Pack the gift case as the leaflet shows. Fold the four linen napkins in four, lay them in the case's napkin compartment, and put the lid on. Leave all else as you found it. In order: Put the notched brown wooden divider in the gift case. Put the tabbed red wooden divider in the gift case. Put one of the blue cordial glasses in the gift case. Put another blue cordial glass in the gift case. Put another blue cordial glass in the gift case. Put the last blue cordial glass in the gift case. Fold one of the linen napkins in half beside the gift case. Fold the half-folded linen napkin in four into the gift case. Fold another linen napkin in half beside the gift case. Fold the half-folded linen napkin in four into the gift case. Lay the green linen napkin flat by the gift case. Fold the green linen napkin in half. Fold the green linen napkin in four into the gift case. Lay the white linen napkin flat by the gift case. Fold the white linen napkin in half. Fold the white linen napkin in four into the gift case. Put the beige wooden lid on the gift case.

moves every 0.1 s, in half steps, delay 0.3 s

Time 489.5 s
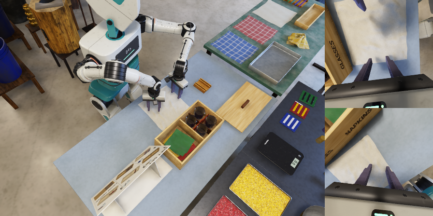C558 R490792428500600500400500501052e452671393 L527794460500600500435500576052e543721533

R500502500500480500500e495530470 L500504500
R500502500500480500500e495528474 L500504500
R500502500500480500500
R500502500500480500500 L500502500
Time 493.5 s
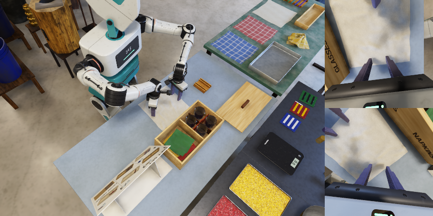C558 R491797428500600500489500401052e451689380 L527800460500600500434500575052e543724533

R500504500500480500500 L500504500
R500502500500480500500
R500502500500480500500 L500502500
R500504500500480500500 L500502500
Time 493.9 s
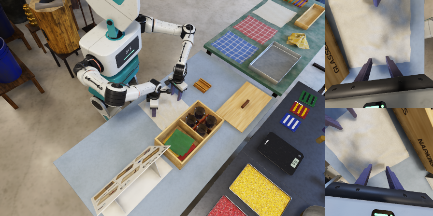C558 R491798428500600500504500400052e451689380 L527801460500600500434500575052e543725533

R500504500500478500500 L500504500
R502502500500478500500 L502504500
R502502500500480500500 L500504500
R500504500500480500500
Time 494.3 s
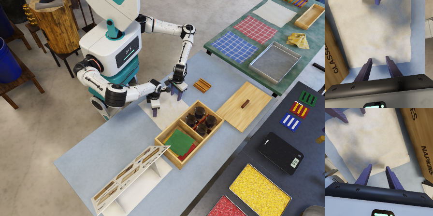C558 R491799428500600500520500402052e451690379 L527802460500600500434500575052e543725533

R500504500500480500500 L500502500
R500502500500480500500 L500502498
R500502500500480498500 L500504500
R500504500500480500500 L500504500
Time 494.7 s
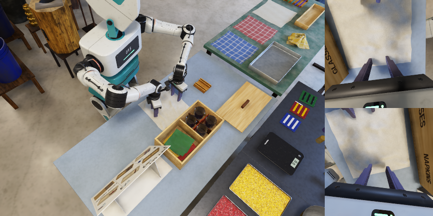C558 R491799428500600500535500406052e451691379 L527803460500600500434500575052e543725533

R500504500500480500500
R500502500500480500500 L500502500
R500502500500478500500 L500504500
R500504500500480500500 L500504500
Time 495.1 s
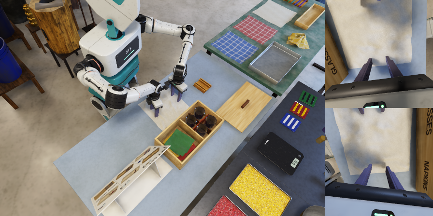C558 R491800428500600500549500413052e452692379 L528803460500600500434500575052e542726533

R500512500500484500500
R500518500500488500500 L500502500
R500520500500492500500
R500520500500496500500 L500502500
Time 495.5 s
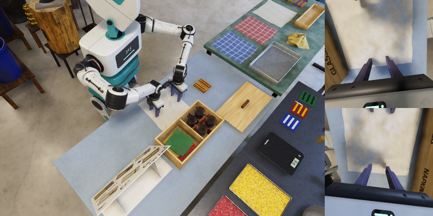C558 R491801428500600500562500421052e452693378 L528804460500600500434500575052e542726533

hold
R500504500
hold
hold
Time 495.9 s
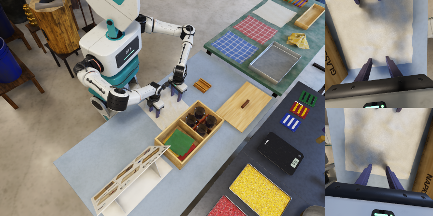C558 R491805428500600500566500425052e453696379 L528804460500600500434500575052e542726533

L500502500
R500502500 L500504500
L500506500
R500504500 L500506500
L500506500
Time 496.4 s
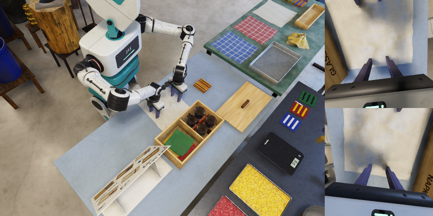C558 R491805428500600500566500425052e453696379 L528805460500600500434500575052e542726533

R500502500 L500506500
R500502500 L500506500
L500506500
R500502500 L500506500
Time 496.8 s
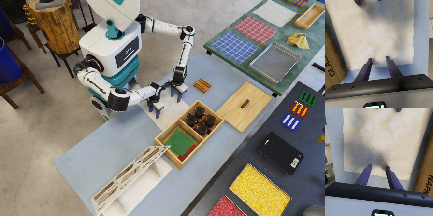C558 R491806428500600500566500425052e453696379 L528806460500600500434500575052e542727533

hold
R500504500
hold
hold
hold
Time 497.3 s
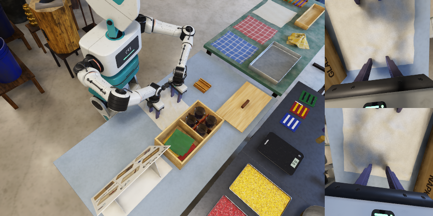C558 R491806428500600500566500425052e453696379 L528806460500600500434500575052e542727533

R500502500500500500491 L500506500500500500491
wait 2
R502504500 L500504500500500500497
R502504498500500500496
L500506500500500500497
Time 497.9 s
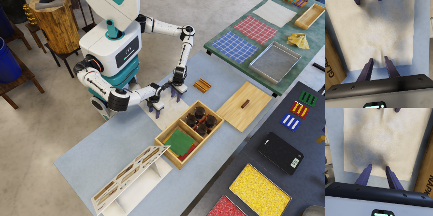C558 R491806428500600500566500425044e453696379 L527806460500600500434500575043e542727532

R500504500500500500497
R500504500500500500490
hold
R500504498500500500509
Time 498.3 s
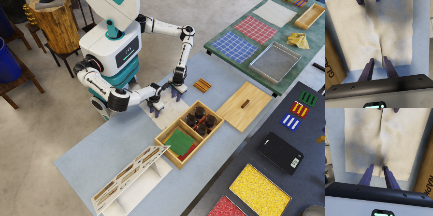C558 R491806428500600500566500425037e453696379 L527806460500600500434500575037e542727532

hold
L500506502500500500503
hold
hold
hold
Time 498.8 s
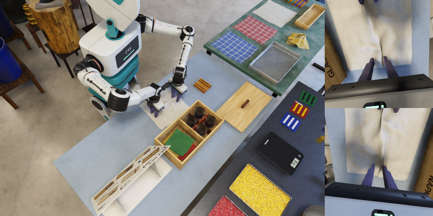C558 R491806428500600500566500425039e453696379 L527806460500600500434500575037e542727532

L500506502500500502497
hold
hold
R500504500500500500491 L500506500500500500492
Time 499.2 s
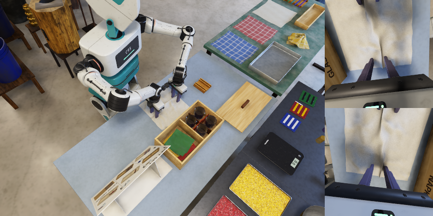C558 R491806428500600500566500425039e453696379 L527806460500600500434500575040e542727532

L500506500500500500491
hold
R500504498500500500495 L500506502500500500497
hold
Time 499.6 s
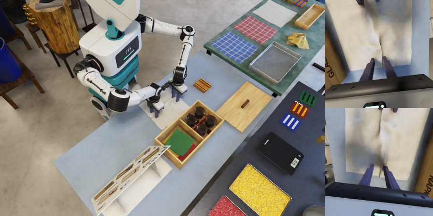C558 R491806428500600500566500425039e453696379 L527806460500600500434500575028e542727533

hold
hold
hold
hold
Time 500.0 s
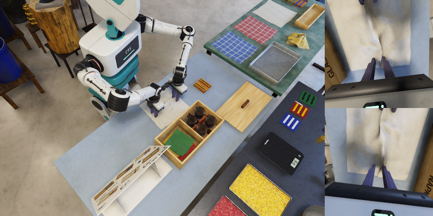C558 R491806428500600500566500425026e453697379 L527806460500600500434500576025e542727533

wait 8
R500506500
hold
R500504498
L502508502
hold
hold
R500506500 L500506502
hold
hold
hold
hold
R500504498
hold
hold
R500506500
hold
hold
R500504498 L502508502
hold
hold
R500506500 L500506502
hold
hold
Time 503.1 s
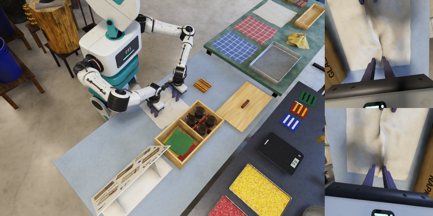C558 R491806428500600500566500425026e453697378 L527806460500600500434500575025e542727533

R500504498
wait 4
R500506500
L502508502
hold
hold
L500506502
R500504498
hold
hold
hold
R500506500500500500491 L502506502500498500491
hold
hold
L500508500500500500497
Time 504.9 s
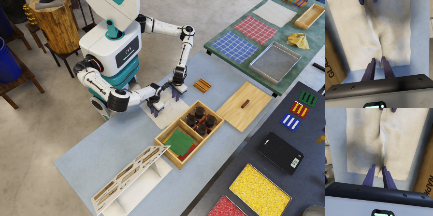C558 R491806428500600500566500425026e453697378 L527806460500600500434500575025e542727533

R500506498500500500496
L500506500
R500504498500500500497
hold
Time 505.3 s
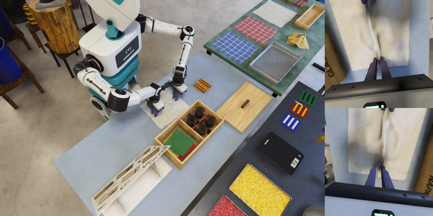C558 R491806428500600500566500425014e453697378 L527806460500600500434500575013e542727533

hold
R500506498
hold
hold
R500506498500500502495 L500506500500500500494
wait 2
L502506500500500502497
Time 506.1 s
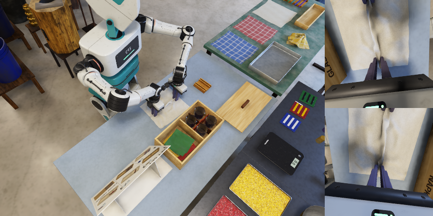C558 R491806428500600500566500425011e453697378 L527806460500600500434500575013e542727533

R498504500500500500497 L502506500500500502497
L500506500500500500500
hold
hold
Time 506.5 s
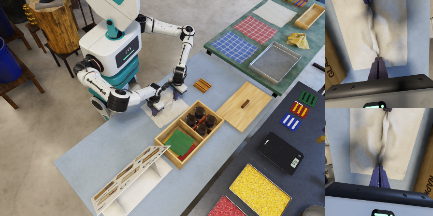C558 R491806428500600500566500425002e453697378 L527806460500600500434500575002e542727533

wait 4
R500506498
hold
hold
hold
R498498500 L500498502
R498488500 L500488502
R500474500 L502474500
R500466500 L500464498
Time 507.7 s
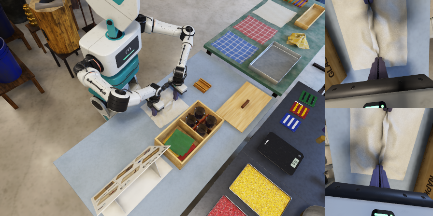C558 R491806428500600500566500425002e453697378 L527806460500600500434500575002e542727533

R500462500 L500460500
R500460500498498500500 L502458500502500500500
R500458500 L502456500
R500456500 L500454500
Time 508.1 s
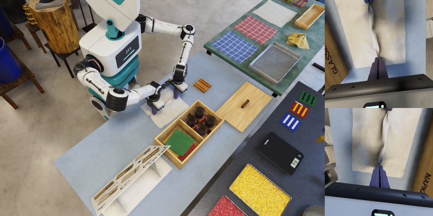C558 R491801428500600500566500425002e451693378 L527800460500600500434500575002e543724533

R500458500 L500454500
R500458500 L500454500
R498458500 L498456500
R498458502e486474501 L496456502
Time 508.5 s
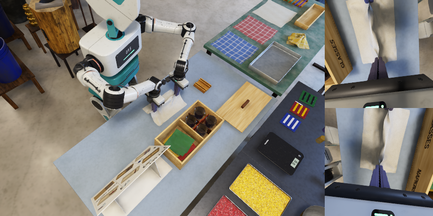C558 R491791428500600499566499425002e448688377 L528791460500600500434500575002e543720533

R496458502e486474503 L494458505
R492460505e486478501 L491458507
R491460507e486480501 L487462509500498500500
R489462507500498500500 L483466512
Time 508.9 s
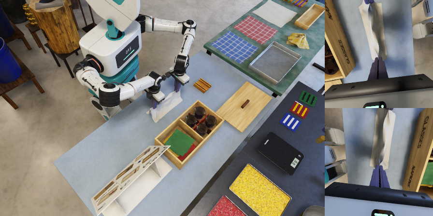C558 R491782428500600500566499425002e445683377 L527781460500600500434500575002e543715533

R483468510 L479472514
R479476512500498502500 L474478519502498502500e499480506
R474484517500498502500e490486501 L468488521502496500500e499486510
R468490519500496500500 L464494524500496500500
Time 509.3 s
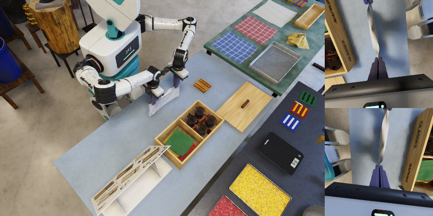C558 R489773429501600500567499426002e441678377 L524772462500600500433500575002e543712535

R466494522500496500500 L462498526500496502500
R464500524500496502500 L464500526500496502500
R468498521 L468498523
R474498519500496500500 L472498519500498500500
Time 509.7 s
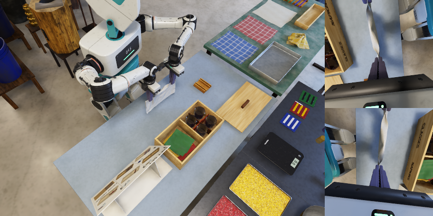C558 R482770433500600499569499427002e439676378 L517770467500600500431500573002e543710537

R479500514 L477500514
R485502510 L485500510500498500500
R492500505 L493500507
L498500502
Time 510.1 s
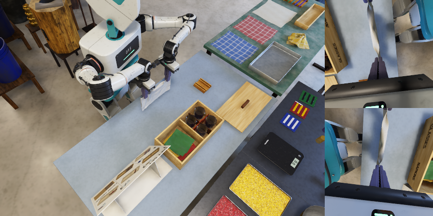C558 R476770437500600499571499429002e439674379 L510770472500600500430500571002e543710539

hold
hold
hold
hold
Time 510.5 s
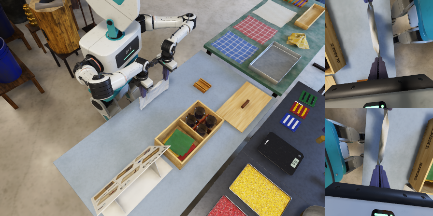C558 R474770438500600499571500429002e439674379 L509770473500600500429500571002e543710539

hold
hold
hold
R502506498502500500500 L502506498502500502500
